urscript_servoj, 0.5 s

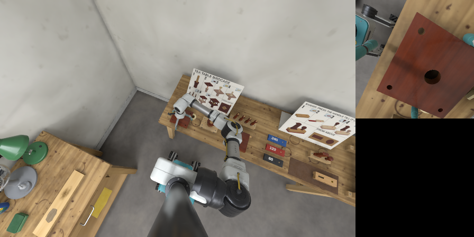R joints 61 2 -87 75 -119 84 -105, 425 163 840, 0 0 -100, 100 -3 0, 175, tips 0 -81 200, 88 50 197, -88 51 197. Torso joints 484. Base. Camera 29 18 1983, 33 14 -93, 38 -93 0
servoj([1.0615, 0.0386, -1.5265, 1.3030, -2.0743, 1.4582, -1.8268])
rq_move(0)
set_thumb([0.000, -0.081, 0.200])
set_index([0.088, 0.050, 0.197])
set_middle([-0.088, 0.051, 0.197])
set_torso([0.484])
set_base([0.000, 0.000, 0.0000])

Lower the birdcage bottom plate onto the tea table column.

rq_move(15)
set_thumb([0.000, -0.057, 0.200])
set_index([0.090, 0.052, 0.196])
set_middle([-0.089, 0.051, 0.197])
